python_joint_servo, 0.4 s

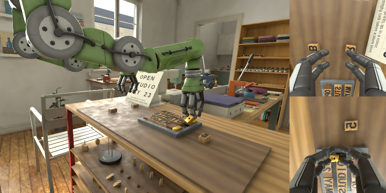R joints 1 8 60 35 132 124 -50, 594 -228 86, 5 -9 -99, -100 -9 -4, 12, tips 19 -14 147, 18 14 147, -18 14 147, -18 -27 149. L joints -1 -3 63 53 119 149 -54, 533 192 117, 0 0 -100, 99 11 0, 43, tips 18 29 147, 18 -30 146, -18 -29 147, -18 29 146. Torso joints 717. Base. Camera 42 -614 285, 60 78 -20, 80 -60 3
right.servo_j([0.015, 0.136, 1.043, 0.615, 2.303, 2.158, -0.867])
right.gripper.move(0.012)
right.move_thumb(0.019, -0.014, 0.147)
right.move_index(0.018, 0.014, 0.147)
right.move_middle(-0.018, 0.014, 0.147)
right.move_ring(-0.018, -0.027, 0.149)
left.servo_j([-0.010, -0.051, 1.098, 0.930, 2.080, 2.599, -0.947])
left.gripper.move(0.043)
left.move_thumb(0.018, 0.029, 0.147)
left.move_index(0.018, -0.030, 0.146)
left.move_middle(-0.018, -0.029, 0.147)
left.move_ring(-0.018, 0.029, 0.146)
torso.move(0.717)
base.move(0.000, 0.000, 0.000)

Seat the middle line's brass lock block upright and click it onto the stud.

right.servo_j([0.009, 0.151, 1.021, 0.583, 2.299, 2.167, -0.884])
right.move_middle(-0.018, 0.013, 0.146)
right.move_ring(-0.018, 0.002, 0.141)
left.servo_j([-0.010, -0.047, 1.095, 0.927, 2.080, 2.598, -0.946])
left.move_middle(-0.018, -0.030, 0.147)
left.move_ring(-0.018, 0.030, 0.146)
